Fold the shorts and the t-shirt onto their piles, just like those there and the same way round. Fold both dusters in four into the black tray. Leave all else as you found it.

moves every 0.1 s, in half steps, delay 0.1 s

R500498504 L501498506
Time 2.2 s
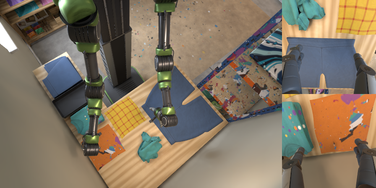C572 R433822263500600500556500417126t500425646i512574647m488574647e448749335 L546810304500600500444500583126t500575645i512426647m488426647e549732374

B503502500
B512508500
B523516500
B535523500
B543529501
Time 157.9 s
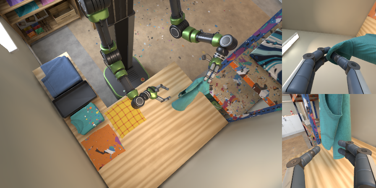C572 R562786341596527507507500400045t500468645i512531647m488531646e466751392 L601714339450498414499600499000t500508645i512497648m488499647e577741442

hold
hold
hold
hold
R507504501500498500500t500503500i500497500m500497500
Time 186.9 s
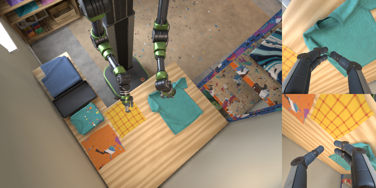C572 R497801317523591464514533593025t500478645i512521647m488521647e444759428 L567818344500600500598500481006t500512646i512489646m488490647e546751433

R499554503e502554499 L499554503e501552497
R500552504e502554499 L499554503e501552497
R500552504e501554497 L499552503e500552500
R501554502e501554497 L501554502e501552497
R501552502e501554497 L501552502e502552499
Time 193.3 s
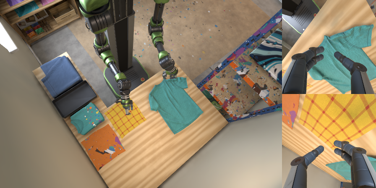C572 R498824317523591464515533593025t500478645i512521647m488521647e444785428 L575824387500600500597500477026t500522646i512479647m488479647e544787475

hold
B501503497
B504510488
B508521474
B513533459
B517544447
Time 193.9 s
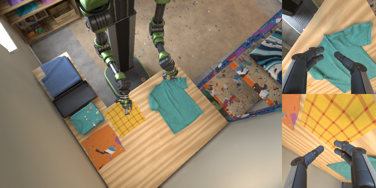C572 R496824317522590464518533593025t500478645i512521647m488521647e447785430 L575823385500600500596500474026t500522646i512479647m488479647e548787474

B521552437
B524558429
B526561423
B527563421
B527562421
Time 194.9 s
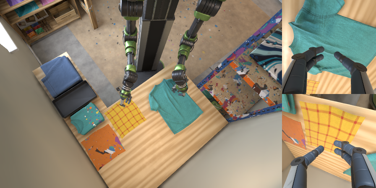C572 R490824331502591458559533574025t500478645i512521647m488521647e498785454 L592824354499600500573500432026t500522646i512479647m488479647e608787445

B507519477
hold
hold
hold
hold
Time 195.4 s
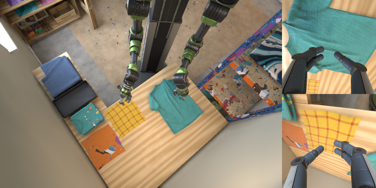C572 R489824334499591458564533569025t500478645i512521647m488521647e507785456 L592824349499600500568500426026t500522646i512479647m488479647e616787438

hold
hold
hold
hold
hold
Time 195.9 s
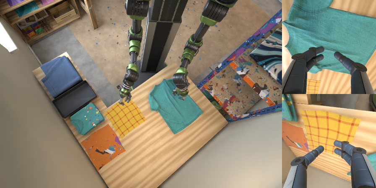C572 R488824334499591458564533569025t500478645i512521647m488521647e506785456 L592824349499600500568500426026t500522646i512479647m488479647e615787438

R501502502 L500500500
R513502501503496501500 L500502485
R531502501505490502500 L499502463500502500500
R555504500509484505500 L497506435500504500500
R572508499513478505500 L496506412500506500500
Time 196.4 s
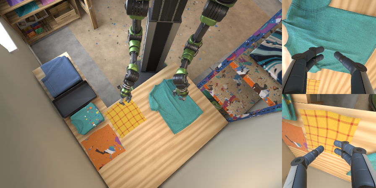C572 R490824334500591459563532571025t500478645i512521647m488521647e506785455 L592824346499600500567500426026t500522646i512479647m488479647e615787437

R584510497516474506500 L494510399500508500500
R586512497517472508500 L495512395499508498500
R589514498517470508500 L495514395499508498500
R589516498517470508500 L493516396499508498500
R588518496518468507500 L494518398498508501500
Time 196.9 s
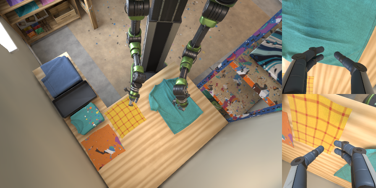C572 R506826333501595469548527584025t500478645i512521647m488521647e504786451 L591826326500600501564500423026t500522646i512479647m488479647e609784420

R587520494521466508500 L494522398498508501500
R584522493520464506500 L493526400498506501500
R583526494520464506500 L493530400498506501500
R580530493520464504500 L492536405
R577534492518464505500 L493540411498504501500
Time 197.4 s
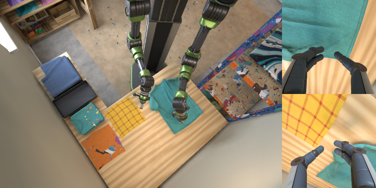C572 R524830332501599483524516596025t500478645i512521647m488521647e504787441 L589831304500600501559500420026t500522646i512479647m488479647e604778401

R573538491519464503500 L493546416497504499500
R569540493517466503500 L493548422497506499500
R556534493516470502500 L494544437
R543528494512478503500 L495536454
R525518497507486501500 L497522473498502501500
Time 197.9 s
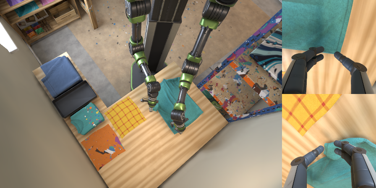C572 R539838330501600496499504600025t500478645i512521647m488521647e508786431 L587840286500600500557500418026t500522646i512479647m488479647e600766382

hold
hold
L500500504500500500500
hold
hold
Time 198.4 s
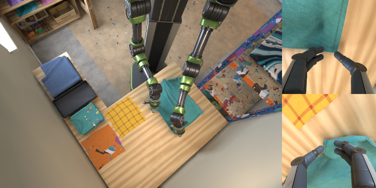C572 R543840330500600500493500600025t500478645i512521647m488521647e509786428 L587842283500600500556500417026t500522646i512479647m488479647e599762377

hold
R501514502 L503510503
R502528504 L504518505
R502540505 L508526507
R502542505500500500500 L507526506
R502530505 L505520506
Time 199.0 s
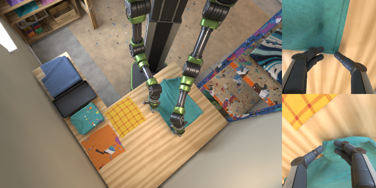C572 R543843330500600500493500600025t500478645i512521647m488521647e509786428 L587845283500600500556500417026t500522646i512479647m488479647e599761377

R502516504
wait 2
L501500502
hold
R501502502 L501502502
R501506502 L501504502
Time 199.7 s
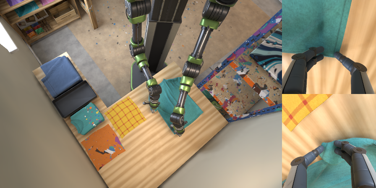C572 R543847330500600500493500600025t500478645i512521647m488521647e509786428 L588847284500600500556500417026t500522646i512479647m488479647e599761377

R501508502 L501508502
R501510502 L501508502
R500510500 L501510502
R500510500 L501510502
R499510503 L501510502
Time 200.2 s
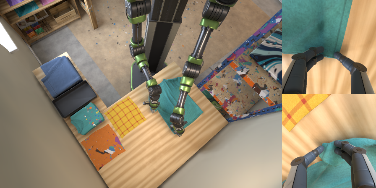C572 R543849330500600500493500600025t500478645i512521647m488521647e509786428 L588849283500600500556500417026t500522646i512479647m488479647e599760376

R499510503 L501508502
R499510503 L499508503
R501512502 L499510503
R501500502 L501500502
hold
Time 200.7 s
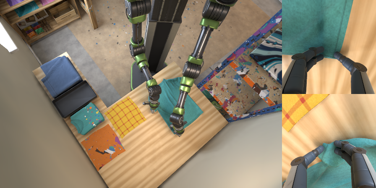C572 R543850330500600500493500600025t500478645i512521647m488520646e509786428 L588850283500600500556500417025t500522645i512479646m488479646e598759374

hold
Lt500501500
Rm500501500
hold
hold
R500504500 L499504503
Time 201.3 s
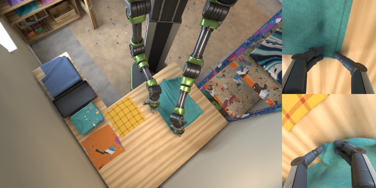C572 R543849330500600500493500600025t500478645i512521647m488521646e509786428 L588849283500600500556500417026t500522645i512479646m488479646e599759375

R500506500 L499506503
Rm500502501
L501508502
R501506502 L501506502
hold
hold
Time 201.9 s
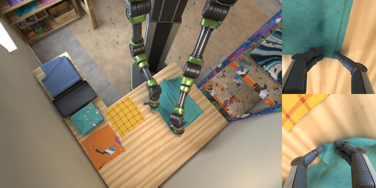C572 R543849330500600500493500600025t500478645i512521647m488521646e509786428 L588850283500600500556500417026t500522645i512479646m488479646e598758374

hold
L500508504i500499501
R499506503
Lm500499501
Rm500502502
Lt500500501
hold
R501508502501500502500
hold
Rm500503501
R499508503t500503501i500496500m500497501 L500508504t500496500i500503500m500503500
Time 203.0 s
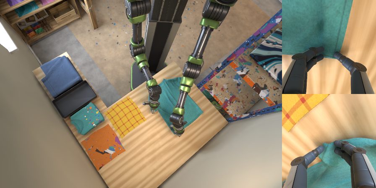C572 R543849330500600500493500600025t500478645i512521647m488521647e510786427 L588850283500600500556500417026t500522646i512479647m488479647e598758374

R500508504t500504500i500495500m500495500 Lt500494500i500505500m500505500
R499506507t500505500i500495500m500494500 L497508508i500505500m500505500
R500506509t500506500i500494500m500494500 L496508511t500494500i500505500m500505500
R498506510i500495500m500495500 L497506512t500494500i500505500m500505500
R499506512t500505500i500495500m500495500 L497506512t500494500i500505500m500505500
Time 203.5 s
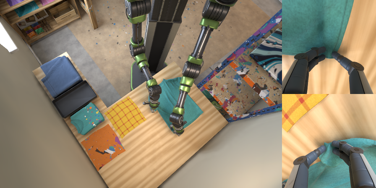C572 R543849331500600500493499600014t500484646i512515647m488515646e509786428 L588850284500600500556500417014t500515646i512484647m488484647e598759375

R499506512t500505500i500494500m500495500 L496508511t500494500i500505500m500505500
R499506512t500505500i500494500 L494508511t500494500i500505500m500505500
R498506510t500505500i500495500m500496501 L494506511t500494500i500505500m500505500
R499506507t500506500i500494500m500496501 L496508511t500494500i500506500m500505500
Rt500506500i500494500m500496501 Lt500500499i500505500m500505500
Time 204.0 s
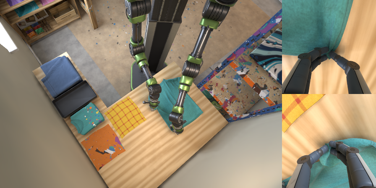C572 R543849333500600500493500600001t500490646i512508647m488509646e509786430 L587849285500600500556500417000t500508646i512491647m488491647e598761377

Rt500507499i500494499m500495500 Li500506499m500506499
Rt500504498i500497498m500499499 Lt500500499i500507499m500507499
R499510503t500514493i500490495m500491496 L502508504m500507499
R499508503t500523487i500482491m500484492 Lt500499500i500506500
Rt500530482i500477488m500478489 Lt500490495i500508496m500508496
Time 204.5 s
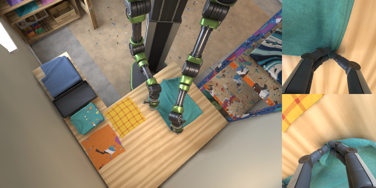C572 R543849333500600500493500600000t500492646i512506647m488507646e509786430 L586849286500600500556500417000t500511646i512495648m488495648e598762377

Rt500528483 L502506504t500479490i500515492m500515492
Lt500472483i500521487m500521487
L502506504t500473484i500521488m500520488
Lm500520489
Lt500474485
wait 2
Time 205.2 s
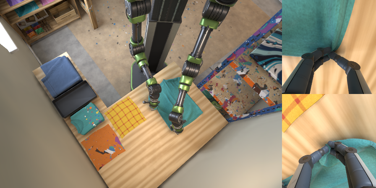C572 R543849333500600500493500600000t500493645i512505647m488506646e509786430 L587850286500600500556500417000t500508645i512496647m488497646e598762378

hold
R492504501500504500500
R483502501497510499500 L502504504499502503500
R472500501494518501500 L502502504
R464494503492522501500 L502500505497500503500
R464490503492526501500 L502498505497500503500
R467486504491528500500 L502496505497500503500
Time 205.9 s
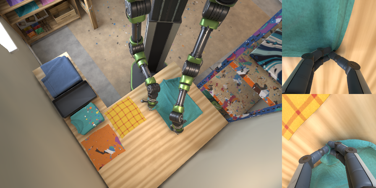C572 R538849333500600497503503600000t500493645i512505647m488506646e508786432 L587849286499600499556500417000t500508645i512496647m488497646e599763379

R474482505489528500500 L504494505498500505500
R479480507489528500500 L504492505498500505500
R487476510489526500500 L506488504496500506500
R491470515487524501500 L507486506494500507500
R502462519486522502500 L510484507493500510500
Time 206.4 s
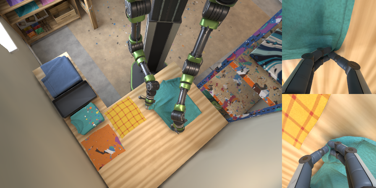C572 R533845334499600490522510597000t500494645i512505647m488506646e506787436 L587848286495600497556500417000t500508645i512496647m488497646e601767382

R509458525486520502500 L513480510493500510500
R517456528487520499500 L516478511493500510500
R520456526487518499500 L516478512493500510500
R527458527487518499500 L516480512491500510500
R532460527487516499500 L519484513492500512500
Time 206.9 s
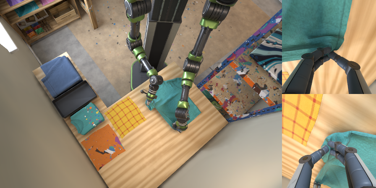C572 R536835338496598480536520591000t500494645i512505647m488505646e504787441 L590843288488599492556500417000t500508645i512496647m488497646e604772389

R536466528487514499500 L519484513492500512500
R539470529488514499500 L520488515492500512500
R543476531488512499500 L520490515492500512500
R543478533490512498500 L517490514491500510500
R543482533490510498500 L517492514491500510500
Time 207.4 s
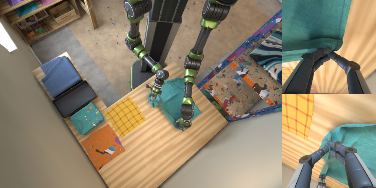C572 R544828344494596472545528585000t500494645i512505647m488505646e502787442 L594840291480597487556501417000t500508645i512496647m488497646e609777397

R543482533492510497500 L517492514491500510500
R545486532492510497500 L519494513493500510500
R545488532493510499500 L519496513493500510500
R548492533493510499500 L519498513492500512500
R548494533492510497500 L520500515492500512500
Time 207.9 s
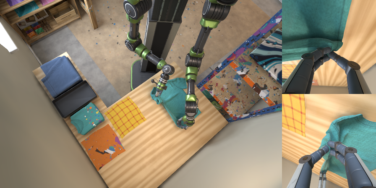C572 R553825350493594466552532579000t500494645i512505647m488505646e502787441 L597838293473594482556500417000t500508645i512496647m488497646e612780403

R548500533492510497500 L520502515490500513500
R546508534492510497500 L520504515490500513500
R544514535495508498500 L517506514490500513500
R543520533494508496500 L517506514490500513500
R543524531496508495500 L516508512490500513500
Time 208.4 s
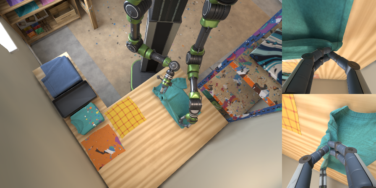C572 R563825357492592461558536573000t500494645i512505647m488505646e505787438 L601839296464590476556500417000t500508645i512496647m488497646e614782409

R542528530496510495500 L516510512490500513500
R540530530497510497500 L516512512490500513500
R540532530495510498500 L516512512491500515500
R537534529495508498500 L516512512491500515500
R536536528496508495500 L515512513489500516500
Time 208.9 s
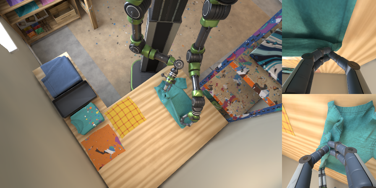C572 R572831363491591459563537568000t500494645i512505647m488505646e510787436 L605840298455584470556500417000t500508645i512496647m488497646e616783415

R536536526498508495500 L512514512489500516500
R536538526498508496500 L511514510489500516500
R533540525500508496500 L511516510489500516500
R528544523500508496500 L511516510488500516500
R523540518 L510516507489500514500
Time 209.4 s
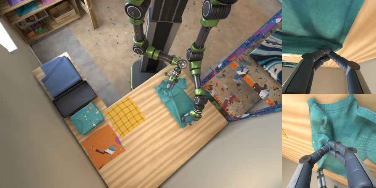C572 R579839368491590457568536563000t500494645i512505647m488505646e516786434 L607843300446576465555501417000t500507645i512496647m488497646e618784418

R515532513499504498500 L507512506491500510500
R509520509 L503508503494500507500
R502510505
hold
hold
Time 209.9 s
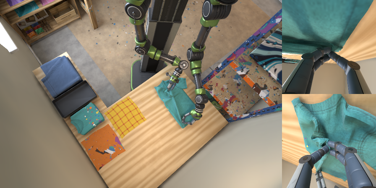C572 R582844370491590457570536561000t500494645i512505647m488505646e519785433 L608845300441571461555500417000t500507645i512496647m488497646e619785420

hold
hold
L498500501
R497502503
L496500502
hold
hold
R498502501 L498500501
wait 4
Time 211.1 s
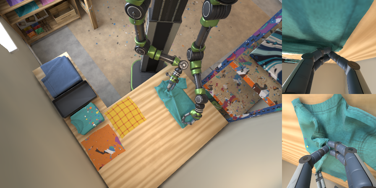C572 R582844370492590457570536562000t500494645i512505647m488505646e519786433 L608845300441571461555500417000t500507645i512496647m488497646e619785420

R494494501 L497498499501500497500
R489486496 L495494498502498495500
R480474489502498499500 L491490495505500491500
R474468485503496501500 L487486495506500489500
R468464482503494501500 L486486493508500488500
R464466479502494504500 L485486491508498488500
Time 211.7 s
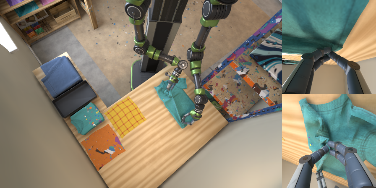C572 R580840368492590458570535563000t500494645i512505647m488505646e517786434 L607843300444574463555500417000t500507645i512496647m488497646e618785419

R463470475501494502500 L483488490508498488500
R460472474503496501500 L483490490508500488500
R460476474503494501500 L481492491508500488500
R460478474505492502500 L480492489510500487500
R457482473508490503500 L480494489510500487500
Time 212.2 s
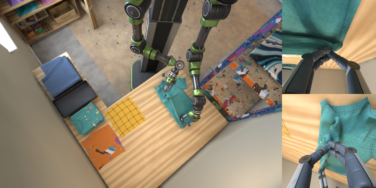C572 R572834363493591460567534566000t500494645i512505647m488505646e511786436 L604841298451580467556500417000t500507645i512496647m488497646e617784416

R456484471510486502500 L479494487509500485500
R455486472511486504500 L482498488509500485500
R453488473511486504500 L479496487509500485500
R455488472510486502500 L479498487510500487500
R455490472510486502500 L479498487510500487500
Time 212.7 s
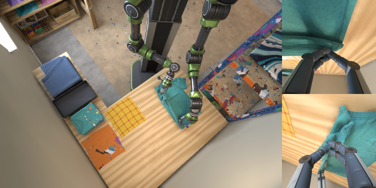C572 R563830357494594466559531574000t500494645i512505647m488505646e506787438 L600840295459587472556500417000t500507645i512496647m488497646e615782411

R455492472510486502500 L479498487508500488500
R455492472508488503500 L480498489508500488500
R454492470508488503500 L479498487506500489500
R456494471508488503500 L480498489506500489500
R463496475507490501500 L483498490507500490500
